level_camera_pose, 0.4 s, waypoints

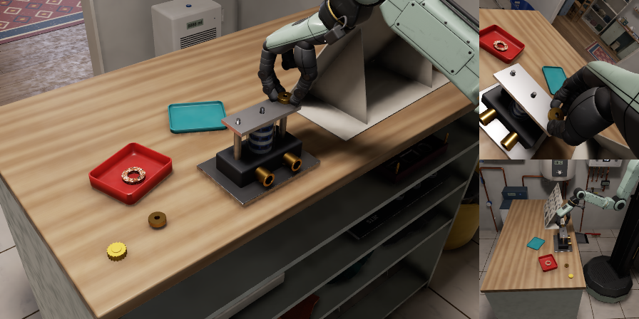R 96 481 807, 0 100 -1, -82 1 57, 18, tips 20 37 148, 30 75 150, 7 74 149, -13 52 67. Camera 628, 1 62 79, 100 -2 0
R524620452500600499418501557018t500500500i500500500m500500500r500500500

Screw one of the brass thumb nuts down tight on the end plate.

R524620452500600499457501590004t503529489i498486495m500486494
